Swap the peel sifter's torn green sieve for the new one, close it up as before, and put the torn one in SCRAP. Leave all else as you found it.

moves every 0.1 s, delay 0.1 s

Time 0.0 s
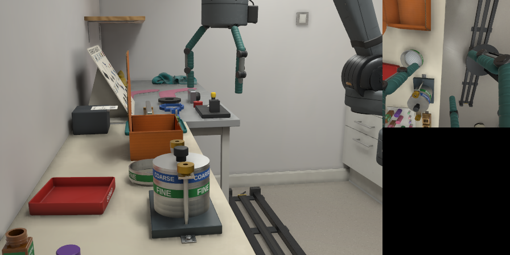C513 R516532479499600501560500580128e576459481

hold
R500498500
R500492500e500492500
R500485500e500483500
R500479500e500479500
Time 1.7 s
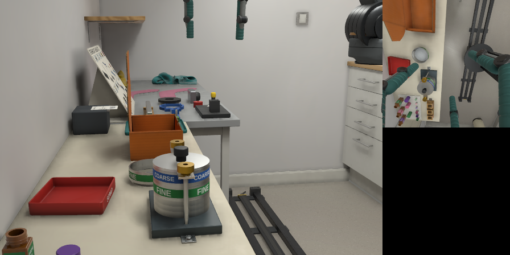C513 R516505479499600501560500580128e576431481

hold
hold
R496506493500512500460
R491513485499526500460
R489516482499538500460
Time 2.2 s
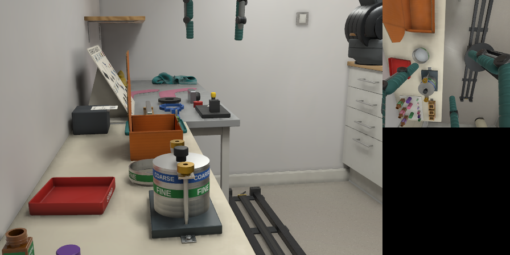C513 R514508476499600501574500567123e574432479

R490514483499548500460
R491513485499553500460
R491513485499553501460
R491514484499553501460
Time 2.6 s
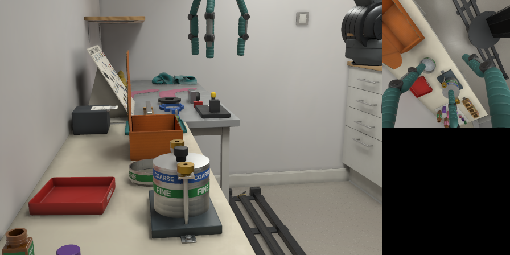C513 R510514469499600501600501497088e568433475

R491514484499553500460
R491513485499554500467
R491513485499553501500e490505494
R491514485499553501500
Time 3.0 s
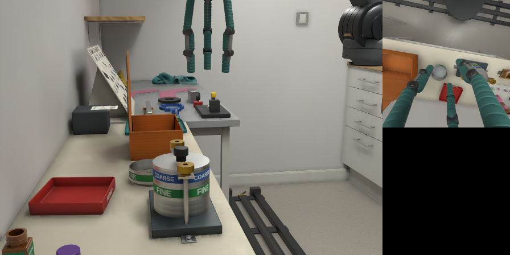C513 R506520463500600501573501432056e563435471

R491513485499553501500
R491513484499553500500
R491514484499554500500
R490513485499553500500
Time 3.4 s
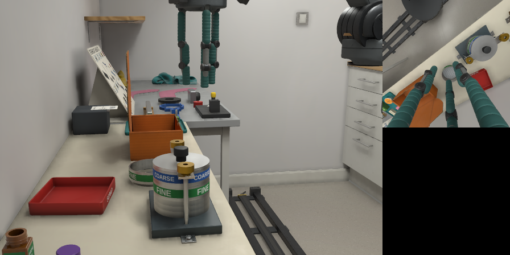C513 R502527455500600501491501400046e557437467

R491513485499553500500
R491514485499553501500
R491514485500553500500e490508492
R491513485500553500500
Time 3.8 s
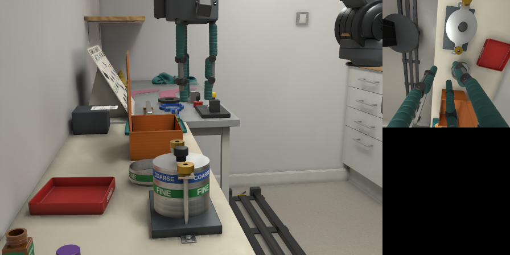C513 R498533449500600500422501438046e551440462

R491514485499553500500
R491514484499553501500
R491513484500551500500
R491513484500540500500
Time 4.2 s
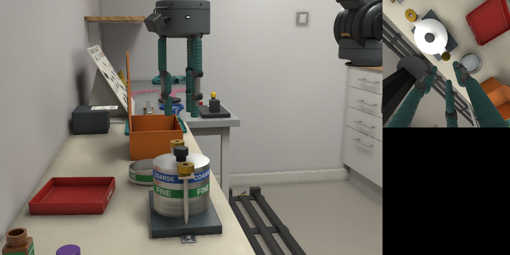C513 R494538443500600500400500504046e546444457

R491513486500526501500
R495508492500513501500
R499502498
hold
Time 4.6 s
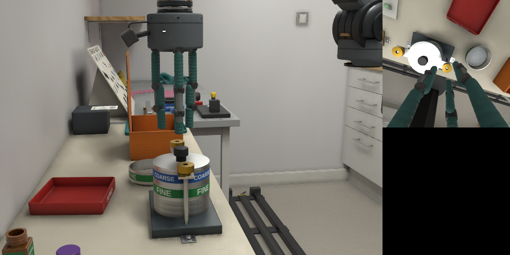C513 R491543438500600500407500537046e543446454

hold
R500506501500518500500
R500512502500537500500
R501514502499546500500
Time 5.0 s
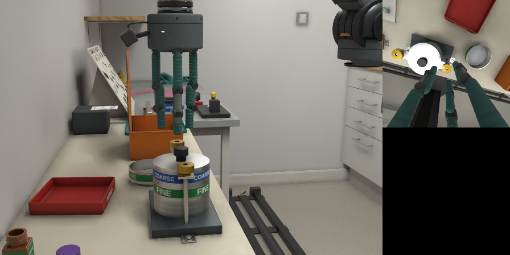C513 R491544438500600500416500554046e542446454

R501513501499547500500
R501512501500540499500
R500511500500530499471e497506501
R500507500500517500500
